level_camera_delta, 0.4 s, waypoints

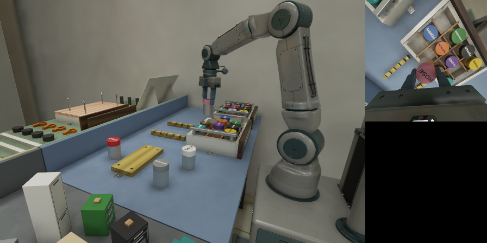R 130 184 923, 0 100 0, 51 0 -86, 47. Base. Camera 363, 0 30 95, 100 -2 0

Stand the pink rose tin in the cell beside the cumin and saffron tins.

R509512498500511500490 B500500500
